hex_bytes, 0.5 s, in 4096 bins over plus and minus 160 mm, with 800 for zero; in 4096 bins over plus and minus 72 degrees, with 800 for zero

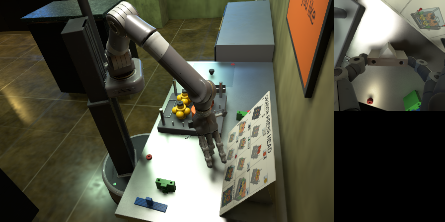R 60 793 717, 1 100 -2, 27 -2 -96, 81, tips 0 -57 176, 30 118 162, 0 47 178, -30 118 162. Base. Camera 863, -9 63 77, 99 14 0

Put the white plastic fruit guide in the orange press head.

80080175080080080090F80082A7F380076386C8007DA7F480076D866800800800
